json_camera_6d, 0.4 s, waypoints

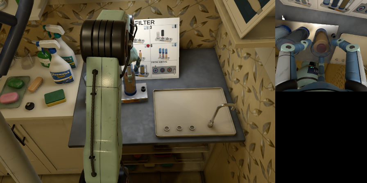R -40 -82 1052, 5 64 77, 93 25 -26, 61, tips 0 -38 146, 33 19 146, -33 20 146. Base. Camera 910, -4 -64 -77
{"arm": {"position": [-0.040, -0.082, 1.052], "rotation": [0.360, -0.726, 0.587, 0.932, 0.248, -0.265], "gripper": 0.061, "thumb": [0.000, -0.038, 0.146], "index": [0.033, 0.019, 0.146], "middle": [-0.033, 0.020, 0.146]}, "base": [0.000, 0.000, 0.000]}

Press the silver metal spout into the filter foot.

{"arm": {"position": [-0.040, -0.083, 1.050], "rotation": [0.360, -0.726, 0.586, 0.932, 0.248, -0.265], "gripper": 0.069, "thumb": [0.000, -0.043, 0.146], "index": [0.037, 0.021, 0.146], "middle": [-0.037, 0.022, 0.146]}, "base": [0.000, 0.000, 0.000]}
